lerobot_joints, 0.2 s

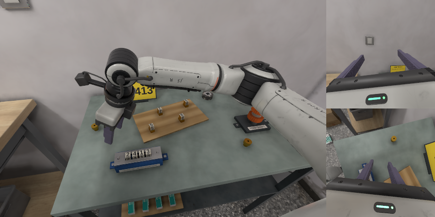R joints 84 20 -78 98 -103 82 21, 489 23 81, 22 26 -94, 83 -56 3, 54. L joints 58 72 -6 133 68 -65 -129, 480 262 462, 94 -32 -7, -30 -93 22, 128. Torso joints 337. Base. Head -20 41. Camera 149 -29 454, 70 -26 -66, -34 -94 0
{"right_j1.pos": 83.8, "right_j2.pos": 19.8, "right_j3.pos": -78.4, "right_j4.pos": 97.8, "right_j5.pos": -103.4, "right_j6.pos": 82.4, "right_j7.pos": 20.8, "right_grip.pos": 42, "left_j1.pos": 57.9, "left_j2.pos": 71.6, "left_j3.pos": -6.2, "left_j4.pos": 133.4, "left_j5.pos": 68.1, "left_j6.pos": -65.3, "left_j7.pos": -129.2, "left_grip.pos": 100, "t1.pos": 337.5, "forward.pos": 0.0, "left.pos": 0.0, "turn_left.pos": 0.0, "pan.pos": -20.0, "tilt.pos": 41.4}

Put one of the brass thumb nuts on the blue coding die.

{"right_j1.pos": 84.7, "right_j2.pos": 13.5, "right_j3.pos": -79.5, "right_j4.pos": 89.6, "right_j5.pos": -107.5, "right_j6.pos": 82.0, "right_j7.pos": 28.4, "right_grip.pos": 42, "left_j1.pos": 57.8, "left_j2.pos": 71.6, "left_j3.pos": -6.1, "left_j4.pos": 133.4, "left_j5.pos": 68.2, "left_j6.pos": -65.2, "left_j7.pos": -129.3, "left_grip.pos": 100, "t1.pos": 337.4, "forward.pos": -0.1, "left.pos": 0.0, "turn_left.pos": 0.0, "pan.pos": -19.9, "tilt.pos": 41.4}
